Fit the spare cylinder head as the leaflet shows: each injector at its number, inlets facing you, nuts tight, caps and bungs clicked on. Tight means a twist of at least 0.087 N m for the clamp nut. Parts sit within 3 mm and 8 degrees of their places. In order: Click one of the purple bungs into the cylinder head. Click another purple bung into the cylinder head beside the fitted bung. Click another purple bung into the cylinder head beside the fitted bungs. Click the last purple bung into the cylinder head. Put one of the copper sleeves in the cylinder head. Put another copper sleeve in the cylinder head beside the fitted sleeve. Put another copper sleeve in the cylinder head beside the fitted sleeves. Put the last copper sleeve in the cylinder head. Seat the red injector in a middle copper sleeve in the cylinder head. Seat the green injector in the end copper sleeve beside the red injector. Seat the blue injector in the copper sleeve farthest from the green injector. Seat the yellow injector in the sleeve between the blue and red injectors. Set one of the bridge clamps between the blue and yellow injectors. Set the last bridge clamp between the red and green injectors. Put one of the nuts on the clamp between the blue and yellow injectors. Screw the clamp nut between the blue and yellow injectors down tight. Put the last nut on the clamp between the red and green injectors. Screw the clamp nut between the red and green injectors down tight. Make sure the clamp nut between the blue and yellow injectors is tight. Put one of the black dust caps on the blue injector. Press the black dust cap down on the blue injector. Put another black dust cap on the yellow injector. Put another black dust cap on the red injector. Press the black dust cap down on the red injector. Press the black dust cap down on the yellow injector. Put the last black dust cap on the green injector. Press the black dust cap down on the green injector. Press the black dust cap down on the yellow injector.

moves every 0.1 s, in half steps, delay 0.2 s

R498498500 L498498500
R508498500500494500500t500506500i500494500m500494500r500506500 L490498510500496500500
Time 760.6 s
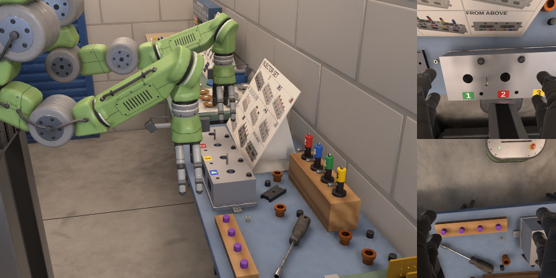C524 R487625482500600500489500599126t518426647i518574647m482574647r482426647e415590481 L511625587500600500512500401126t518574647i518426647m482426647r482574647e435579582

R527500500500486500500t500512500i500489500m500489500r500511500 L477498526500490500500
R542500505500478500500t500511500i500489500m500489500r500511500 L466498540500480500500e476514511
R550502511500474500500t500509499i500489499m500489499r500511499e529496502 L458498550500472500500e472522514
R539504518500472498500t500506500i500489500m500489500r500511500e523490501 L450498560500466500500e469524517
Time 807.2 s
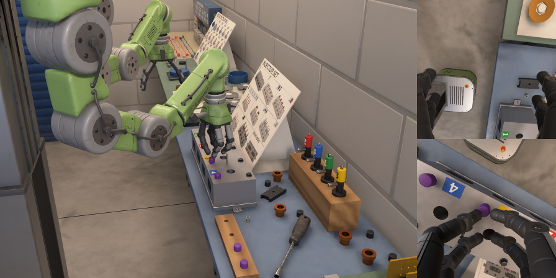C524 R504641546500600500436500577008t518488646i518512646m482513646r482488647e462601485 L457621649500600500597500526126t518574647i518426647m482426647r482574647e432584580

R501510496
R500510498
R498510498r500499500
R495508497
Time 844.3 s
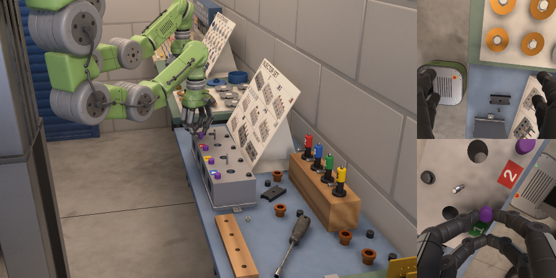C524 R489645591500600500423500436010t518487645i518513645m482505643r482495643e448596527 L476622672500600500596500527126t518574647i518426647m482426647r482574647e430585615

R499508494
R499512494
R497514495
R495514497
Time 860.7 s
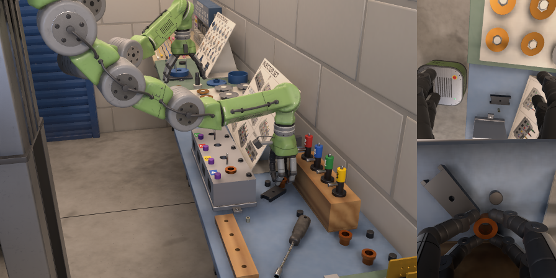C524 R552665545500600500482500598010t518484645i518510646m482510645r482488646e481596514 L476622672500600500596500527126t518574647i518426647m482426647r482574647e429584615

Rt500503499r500509497
Ri500493498m500494498
hold
hold
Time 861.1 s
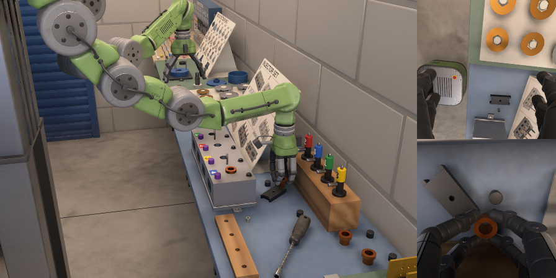C524 R553665545500600500482500598009t519485646i518510646m482509646r482489647e481596514 L476622672500600500596500527126t518574647i518426647m482426647r482574647e429584615

Rr500510496
Rm500493497
Ri500493497
Rt500503499
Rm500493497
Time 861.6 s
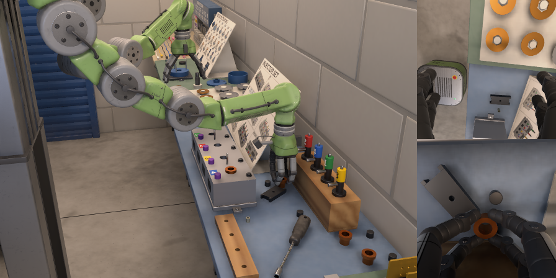C524 R552665545500600500482500598008t519485646i518510646m482509646r482489647e481596514 L476622672500600500596500527126t518574647i518426647m482426647r482574647e429584615

hold
Ri500492497
Rm500492497
R500494498
R498478498500496500500t500503499r500511496
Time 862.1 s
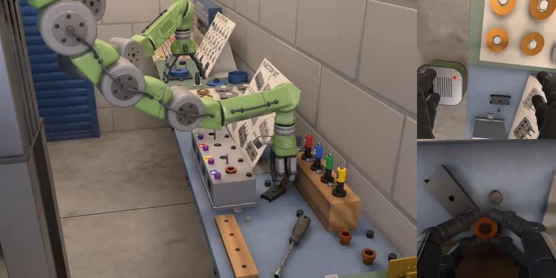C524 R552665545500600500482500598007t519486646i518509646m482508646r482489647e481596514 L476622672500600500596500527126t518574647i518426647m482426647r482574647e429584615

R498458498500488500500
R498436498500478500500
R498420498500468500500
R494418499500462500500
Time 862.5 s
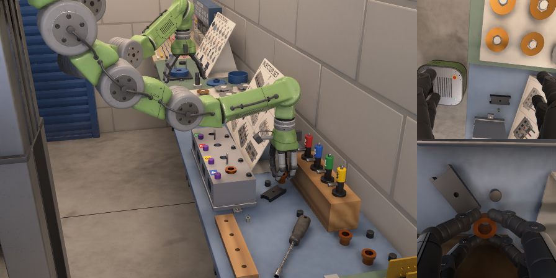C524 R552659545500600500476500597007t519486646i518509646m482508646r482489647e481596514 L476622672500600500596500527126t518574647i518426647m482426647r482574647e429584615

R486422501500462500500
R470440505500462500500
R457458510500462500500
R441478513498462502500
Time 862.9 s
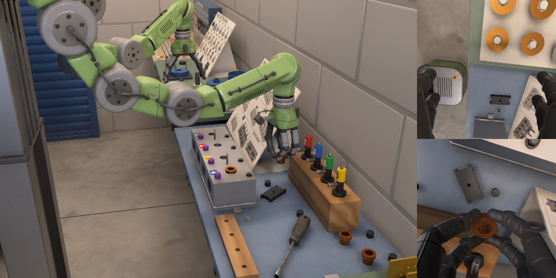C524 R551643545501600501451500587007t519486646i518509646m482507646r482489647e481593514 L476622672500600500596500527126t518574647i518426647m482426647r482574647e429584615

R432488515498462502500
R432496515498462502500
R436498514500462502500
R436500514500464502500
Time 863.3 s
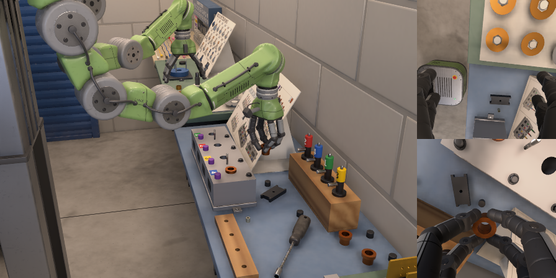C524 R538638548501600500429500570007t519486646i518509646m482507646r482489647e473595514 L476622672500600500596500527126t518574647i518426647m482426647r482574647e429584615

R432500515500466500500
R424500517498468500500
R418500518498468502500
R430500516500474502500
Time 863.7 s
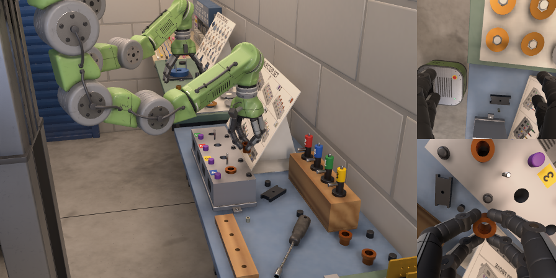C524 R524638552501600501413501550007t519486646i518509646m482507646r482489647e463598513 L476622672500600500596500527126t518574647i518426647m482426647r482574647e430584615

R447500512500480502500
R473498506
R492498500
hold
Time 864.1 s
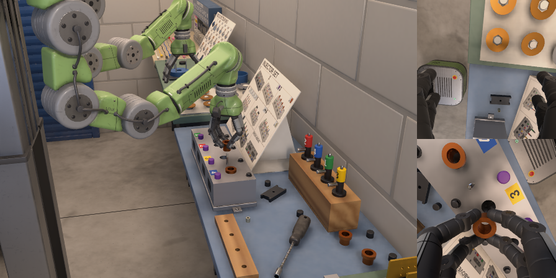C524 R511639556500600500406500534007t519486646i518509646m482507646r482489647e453600511 L475622672500600500596500527126t518574647i518426647m482426647r482574647e430584615

R500500498500498500500
hold
R498498498500500500500
R495500497498500500500
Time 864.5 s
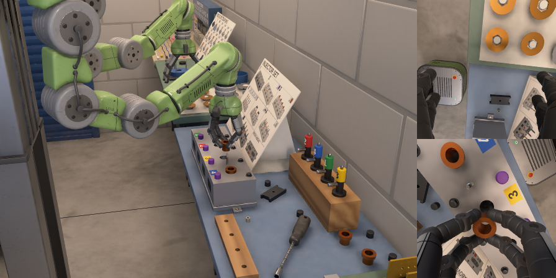C524 R511639556500600500406500533007t519486646i518509646m482507646r482489647e453600511 L476622672500600500596500527126t518574647i518426647m482426647r482574647e430584615

R493506487487500505500
R490512482472500510500
R494512491466500512500
R501512504466500512500
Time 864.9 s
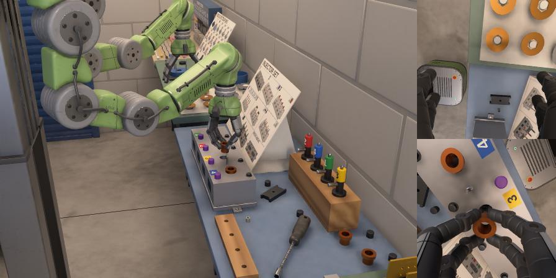C524 R510640554497600493406500533007t519486646i518509646m482507646r482489647e453599512 L476622672500600500596500527126t518574647i518426647m482426647r482574647e430584615

R501512506477500507500
R498510502490500502500
R498508498
R500506498
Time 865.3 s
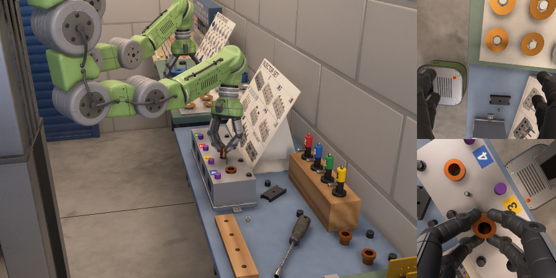C524 R510643554490596473406500533007t519486646i518509646m482507646r482489647e458590519 L476622673500600500596500527126t518574647i518426647m482426647r482574647e430584615

R500504502
R500502502506500499500
R497502497519500494500
R496502491530500489500
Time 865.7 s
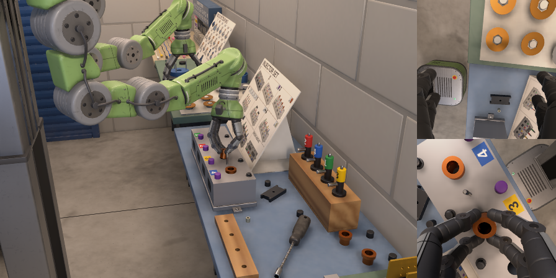C524 R510644555490596473406500533007t519486646i518509646m482507646r482489647e459591520 L476622672500600500596500527126t518574647i518426647m482426647r482574647e430584615

R495504487536500488500
R495504485534500488500
R495502489521500491500
R497502495507500496500
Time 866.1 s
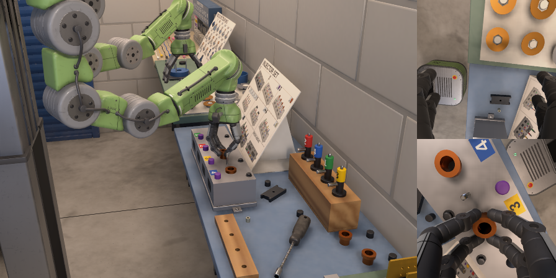C524 R510645553499600497406500533006t519486646i518509646m482507646r482489647e451603510 L475622672500600500596500527126t518574647i518426647m482426647r482574647e430584615

hold
hold
hold
hold
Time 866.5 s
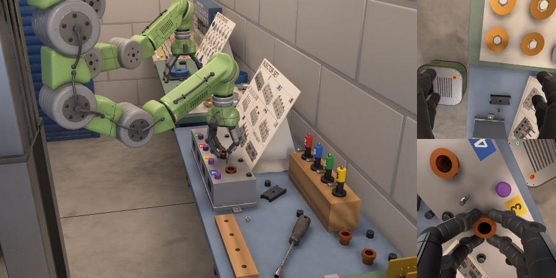C524 R510645553500600500406500533007t519486646i518509646m482507646r482489647e450605508 L476622672500600500596500527126t518574647i518426647m482426647r482574647e430584615

hold
hold
R497500497
hold
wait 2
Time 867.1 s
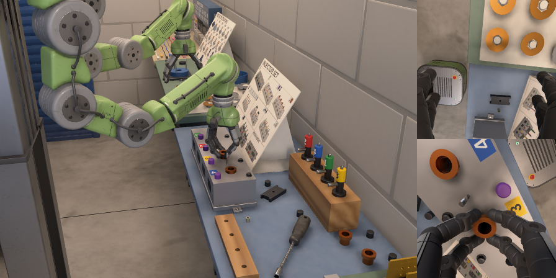C524 R509646553500600500406500533007t519486646i518509646m482507646r482489647e450605508 L476622672500600500596500527126t518574647i518426647m482426647r482574647e430584615

R498502498t499501499i500495497m500496498r500508496 L481492506
R498504498t499495500i500505499m500506500r500498498 L463486516
R498502498t499488501i500515501m500517501r500487500 L442482525
Rt500487501i500518501m500520501r500483500 L431480530
Rt500490501i500517501m500518501r500483501 L439480528
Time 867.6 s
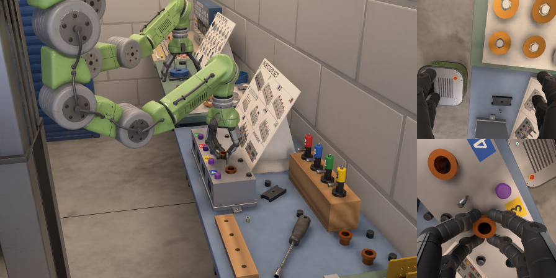C524 R509646553500600500406500533011t519484646i518511646m482509645r482488646e450605508 L471620675500600500596500527126t518574647i518426647m482426647r482574647e427583616

Ri500508500m500509500r500491500 L455484518500500502500
R499496496t500499500r500497500 L477490509
R501490496
R503476493
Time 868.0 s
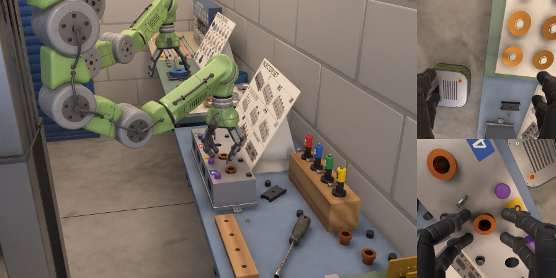C524 R509646553500600500406500533040t519472647i518528647m482528647r482471647e450605508 L459617680500600500596500527126t518574647i518426647m482426647r482574647e423580617

R504464489
R514460472500494500500
R525464456500486500500
R537464436500480500500 L497498497
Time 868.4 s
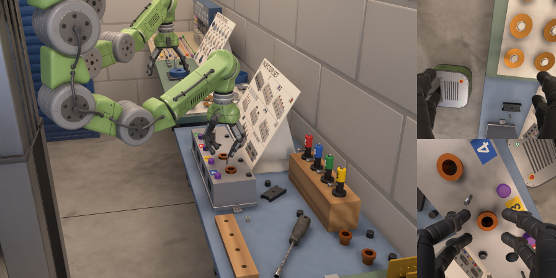C524 R510641551500600500405500533040t519472647i518528647m482528646r482471647e451601508 L459617681500600500596500527126t518574647i518426647m482426647r482574647e424580617

R546462422500478500500
R552468413500478500500
R556474410500476500500
R557484407498476500500
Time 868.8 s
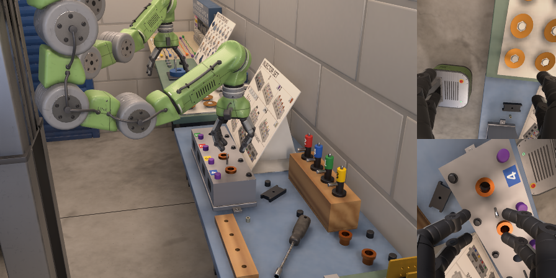C524 R519633537500600501402500519040t519472647i518528647m482528646r482472647e454595503 L459617681500600500596500527126t518574647i518426647m482426647r482574647e423580617

R557496407498476498500
R555504408500476498500
R555510408500478498500
R554512410500478498500
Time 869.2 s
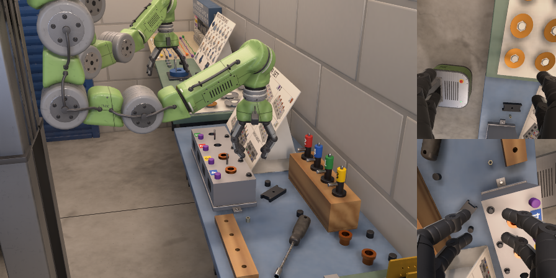C524 R531631518499600501400499501040t519472647i518528647m482528646r482472647e461591498 L459617681500600500596500527126t518574647i518426647m482426647r482574647e423580617

R548514420498480498500
R537512436500484498500
R525508456500488498500
R511504477
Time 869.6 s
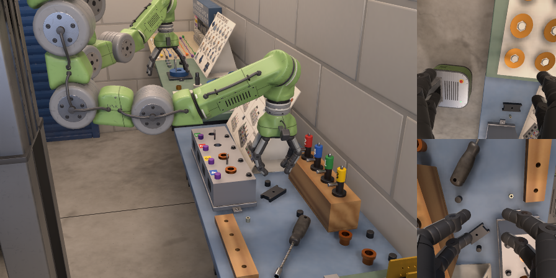C524 R541633502499600501401499487040t519472647i518528647m482528646r482472647e467589494 L459617681500600500596500527126t518574647i518426647m482426647r482574647e423580617

hold
hold
hold
hold
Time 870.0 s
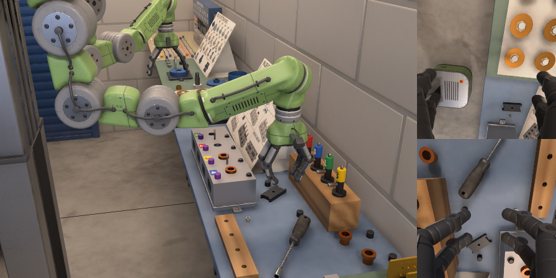C524 R545635496499600500402500481040t519472647i518528647m482528646r482472647e470589492 L459617680500600500596500527126t518574647i518426647m482426647r482574647e423580617

hold
R500500500
hold
hold
hold
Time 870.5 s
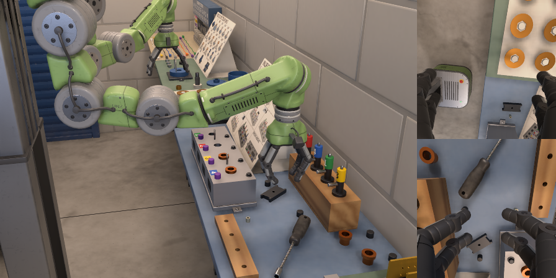C524 R545635496500600500402500481040t519472647i518528647m482528646r482472647e470589492 L459617681500600500596500527126t518574647i518426647m482426647r482574647e423580617

B502497500
B510487500
Re496486499 B520474499
B528464499
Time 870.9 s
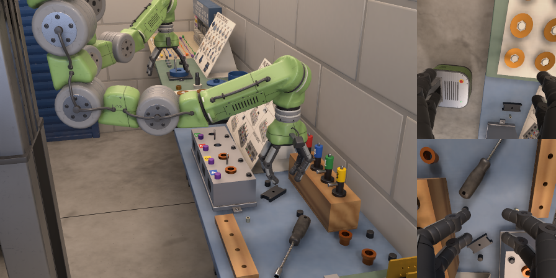C524 R546634496500600500402500481040t519472647i518528647m482528646r482472647e470589492 L459617680500600500596500527126t518574647i518426647m482426647r482574647e424580617

B532459498
B531460498
B526466499
B517478500
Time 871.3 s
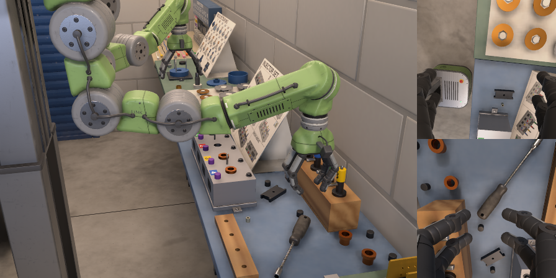C524 R561635481500600500402500482040t519472647i518528647m482528646r482472647e483588480 L476616666500600500596500527126t518574647i518426647m482426647r482574647e437580605

B507491500
hold
hold
hold
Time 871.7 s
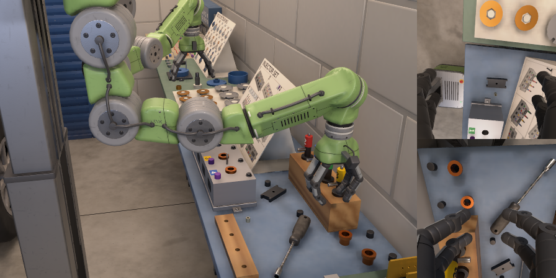C524 R568635474499600501402500482040t519472647i518528647m482528646r482472647e492588471 L483616659499600501596500527126t518574647i518426647m482426647r482574647e447580596

hold
hold
hold
hold
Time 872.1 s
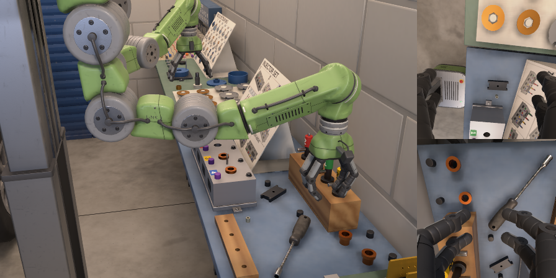C524 R568635475500600500402500482040t519472647i518528647m482528646r482472647e492588471 L483617660500600500596500526126t518574647i518426647m482426647r482574647e447580597

hold
hold
R498500500
R508514498
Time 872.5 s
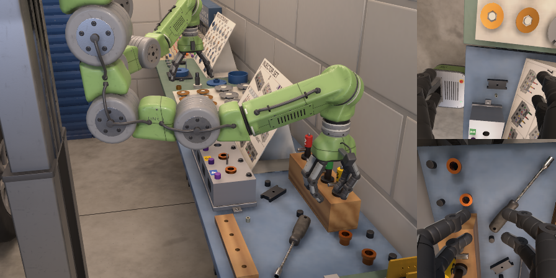C524 R568635475500600500402500482040t519472647i518528647m482528646r482472647e492588471 L483617660500600500596500526126t518574647i518426647m482426647r482574647e447580597

R518528498
R529544500
R535554500500500498500
R537560502
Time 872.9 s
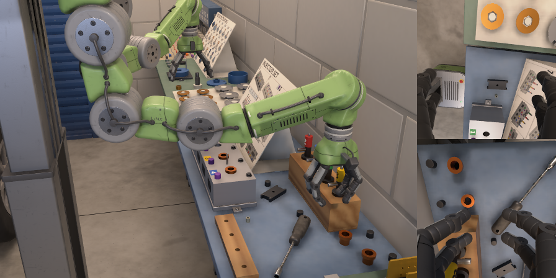C524 R571640475499600500402499482040t519472647i518528647m482528646r482472647e495590472 L483617660500600500596500526126t518574647i518426647m482426647r482574647e447580597

R535558502
R529546502
R520532500
R508516498
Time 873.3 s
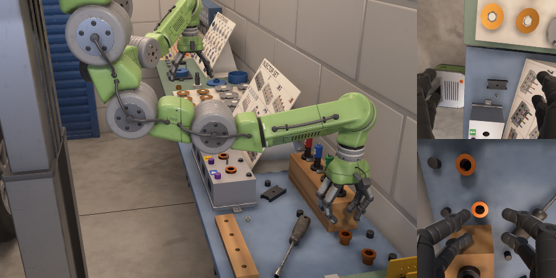C524 R578652476499600500402499482040t519472647i518528647m482528646r482472647e501592472 L483617660500600500596500526126t518574647i518426647m482426647r482574647e446580597

hold
hold
hold
R500498500
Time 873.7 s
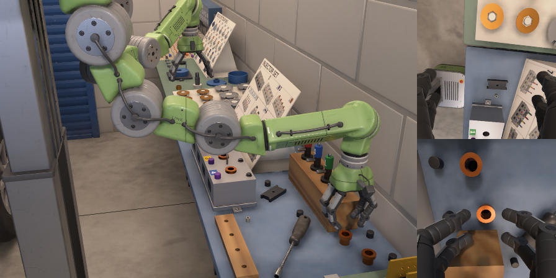C524 R580655476500600500402500482040t519472647i518528647m482528646r482472647e503592472 L483617660500600500596500527126t518574647i518426647m482426647r482574647e446580597

hold
R500512498t500505500i500494500m500495500r500506500
R501536494t500511500i500489500m500489500r500512500
R501548494t500512500i500488500m500488500r500513500
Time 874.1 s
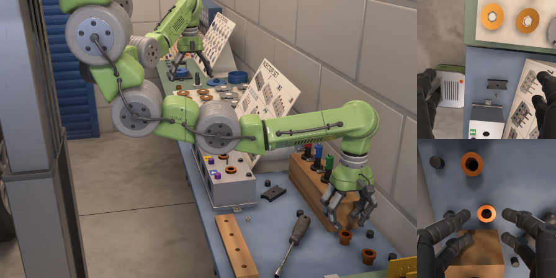C524 R580655476500600500402500482040t519472647i518528647m482528646r482472647e503592472 L483617660500600500596500527126t518574647i518426647m482426647r482574647e446580597

R499544496t500512500i500488500m500488500r500513500
R498528498500500500500t500501499i500497499m500498499r500503499
Rt500505498i500492497m500493497r500508497
R498500498t500505498i500492497m500493497r500508497
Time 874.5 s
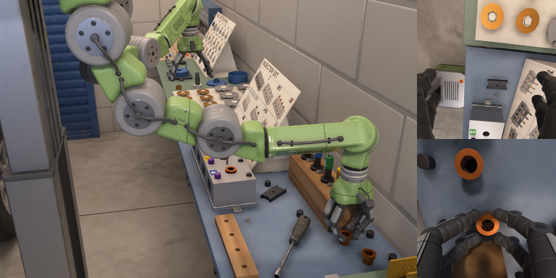C524 R581664475500600500402500482013t519486647i518515647m482516647r482486647e504594472 L483617660500600500596500527126t518574647i518426647m482426647r482574647e446580597

Ri500493498m500494498r500506498
Rm500495500
Rr500504499
hold
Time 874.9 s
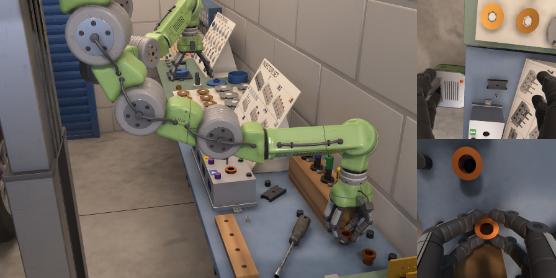C524 R581665475500600500402500482007t519489645i518512645m482512645r482489645e504595472 L483617660500600500596500527126t518574647i518426647m482426647r482574647e446580597

Rm500496498
R498488498m500496498r500505498
R498468498
R500444498500504500500
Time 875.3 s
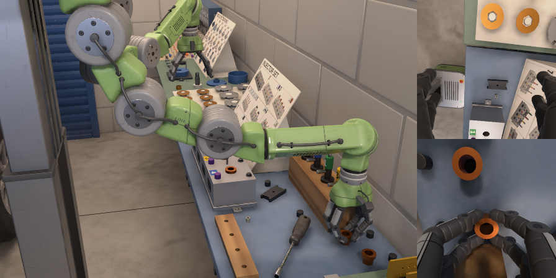C524 R581665475500600500402500482007t519489645i518512645m482512646r482489646e504595472 L483617660500600500596500527126t518574647i518426647m482426647r482574647e446580597

R498422498500506500500i500495498
R496406501500508500500t500504499i500494498m500495498r500506498
R493402504500510502500
R476412513500510502500
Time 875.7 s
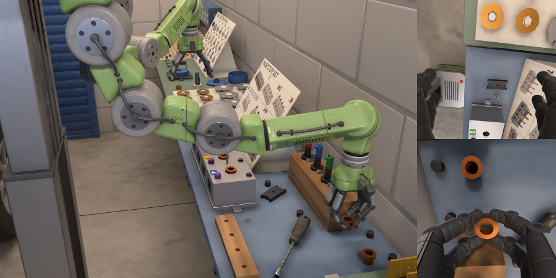C524 R581649475500600500401500486007t519489646i518511645m482512645r482489646e503591472 L483617660500600500596500526126t518574647i518426647m482426647r482574647e446580597

R450434532500512502500
R426460547500512502500
R414482556500512502500
R410496563500510502500
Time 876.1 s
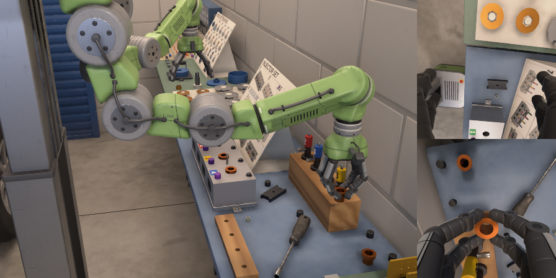C524 R572635481501600500400501494006t519489646i518511645m482511645r482489646e496589474 L483617660500600500596500526126t518574647i518426647m482426647r482574647e446580597

R410500567500510502500
R418502572500510502500
R425502578501510504500
R433500585501512504500
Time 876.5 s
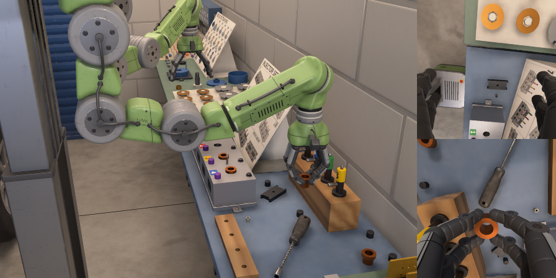C524 R555634494501600500400501501006t519489646i518511645m482511645r482489646e484593477 L482617660500600500596500527126t518574647i518426647m482426647r482574647e446580597

R440500591500512502500e472494523 Le500502500
R450500597500510502500e484492528
R457500600500510502500e497498533
R463500600502510502500e507502539
